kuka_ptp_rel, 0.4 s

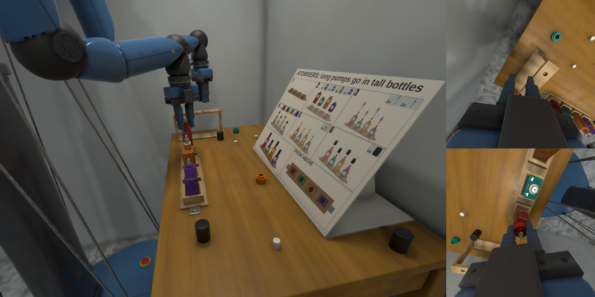R joints -53 9 87 0 -97 114, 331 116 117, 0 0 -100, -88 -48 0, 26. L joints 23 2 103 0 -105 0, 416 357 151, 0 0 -100, 39 -92 0, 26. Torso joints 783. Base. Camera 341 -562 315, 14 91 -40, 98 -18 -5

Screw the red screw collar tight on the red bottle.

R: PTP_REL {A1 0.01, A2 0.05, A3 -0.09, A4 -0.02, A5 0.09, A6 2.53}
R: GRIP(15.9)
L: PTP_REL {A1 0.01, A2 0.03, A3 -0.06, A4 0.00, A5 0.01, A6 -0.01}
